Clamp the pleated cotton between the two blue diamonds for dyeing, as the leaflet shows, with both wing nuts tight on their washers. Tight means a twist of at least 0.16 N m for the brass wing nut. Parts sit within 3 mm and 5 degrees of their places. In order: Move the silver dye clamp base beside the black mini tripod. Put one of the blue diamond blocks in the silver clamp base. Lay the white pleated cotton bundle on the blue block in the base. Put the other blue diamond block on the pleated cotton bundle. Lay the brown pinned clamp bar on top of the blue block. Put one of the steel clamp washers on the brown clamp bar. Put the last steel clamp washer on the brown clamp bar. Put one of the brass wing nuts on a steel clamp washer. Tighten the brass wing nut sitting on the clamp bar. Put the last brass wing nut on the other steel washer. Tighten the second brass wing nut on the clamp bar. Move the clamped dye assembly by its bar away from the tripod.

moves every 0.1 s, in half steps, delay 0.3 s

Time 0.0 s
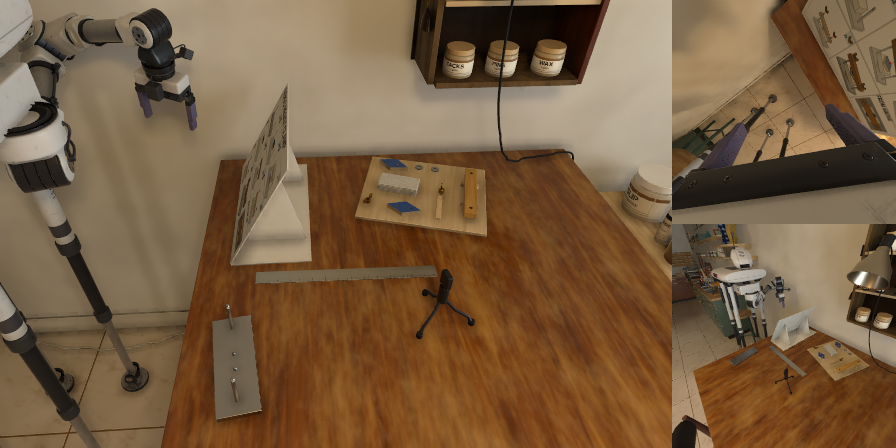C540 R400641516493599514595511471110e324606543

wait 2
R502498497498502499500
R505496492497504498500
R510492488496506495500e510510506
R513490483494508494500e515514510
R516488475493510493500e519518512
R519484470491514492500e525520513
R520480465488516490500e529524514
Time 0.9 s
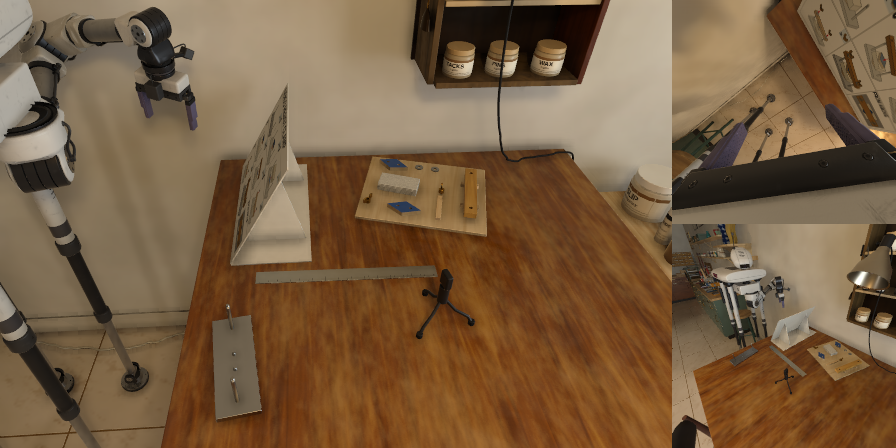C540 R402640514495599513594509468110e325607543

R521476459486518489500e533526516
R520474454483520487500e538530515
R519470451481524485500e541538517
R517466447479526484500e547540516
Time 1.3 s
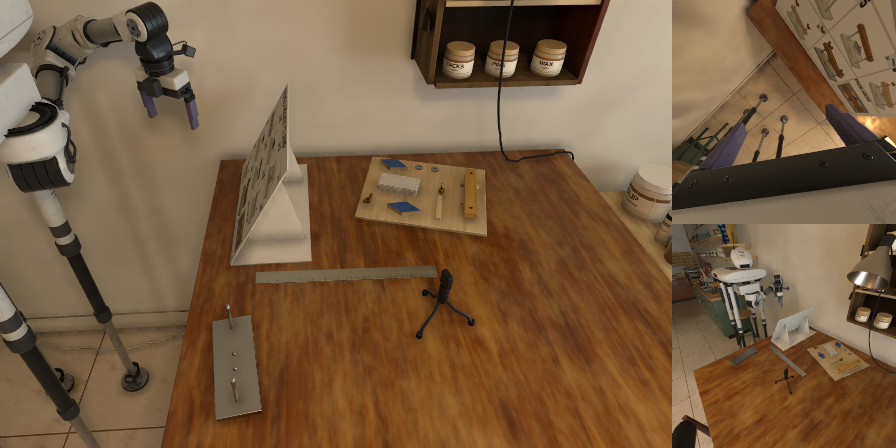C540 R405637508502600507591501459110e330611546

R512462444477528483500e555544514
R509458442476530482500e560552514
R504454441473532483500e566554511
R497452441470534483500e566556509
